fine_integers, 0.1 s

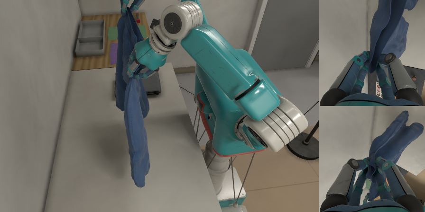R 438 -119 600, 55 24 -80, -74 59 -33, 0, tips 0 -9 124, 8 0 125, 0 5 127, -9 0 124. L 434 196 562, 50 -33 -80, -71 -68 -16, 4, tips 0 9 124, 7 0 126, 0 -9 126, -7 0 126. Base. Camera 444 737 946, -11 -72 -69, -99 15 0
43833,-11905,59998,-11854,21945,-670,35,0,-879,12403,774,0,12507,0,496,12659,-950,0,12369,43380,19612,56232,26305,-12041,9480,392,0,850,12404,728,0,12613,0,-882,12572,-734,0,12607,0,0,0

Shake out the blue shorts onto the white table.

43777,-12184,59664,-10749,22518,-210,0,0,2232,9952,-3436,0,8257,0,-3983,8128,2850,0,8702,43788,20234,58200,26832,-12354,9799,0,0,-2261,9868,-3716,0,8222,0,3178,8315,3626,0,8168,0,0,1
